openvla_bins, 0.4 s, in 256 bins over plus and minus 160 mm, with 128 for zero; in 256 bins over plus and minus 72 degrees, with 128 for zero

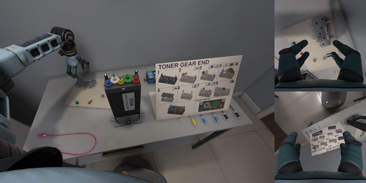R 319 -66 181, 0 61 80, -97 -20 15, 112, tips 19 -66 131, 19 66 131, -19 66 131, -19 -66 131. L -329 -108 688, -2 61 79, 40 -72 56, 62, tips 19 39 131, 19 -39 131, -19 -39 131, -19 39 131. Base. Camera 600, 0 -61 -79

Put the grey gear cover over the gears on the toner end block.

128 128 128 128 128 128 255 128 128 128 128 128 128 128 128 128 128 128 128 117 144 161 127 118 112 144 128 128 128 128 128 128 128 128 128 128 128 128 128 128 128
